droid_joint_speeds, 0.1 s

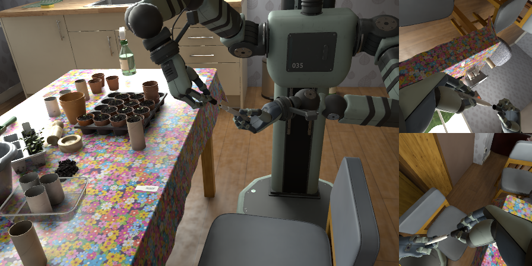R joints 138 26 -1 58 -48 -76 43, 542 -263 251, -50 54 -68, 83 8 -55, 4, tips 13 32 104, 20 47 105, 5 49 104, -8 37 47. L joints 58 15 102 110 0 32 73, 475 -191 171, 53 -65 54, -11 58 81, 3, tips 12 -31 105, 20 -45 106, 5 -48 105, -9 -36 49. Torso joints 575. Camera 1240 -122 548, -85 -20 -48, -19 98 -7

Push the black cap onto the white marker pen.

[0.11, -0.13, -0.25, 0.26, -0.08, 0.24, -0.04, 1.00, 0.000, 0.000, 0.000, 0.000, 0.000, 0.000, 0.000, 0.000, 0.000, 0.000, 0.000, 0.000, 0.00, 0.00, 0.00, 0.00, 0.00, 0.00, 0.00, 1.00, 0.000, 0.000, 0.000, 0.000, 0.000, 0.000, 0.000, 0.000, 0.000, 0.000, 0.000, 0.000, 0.000]
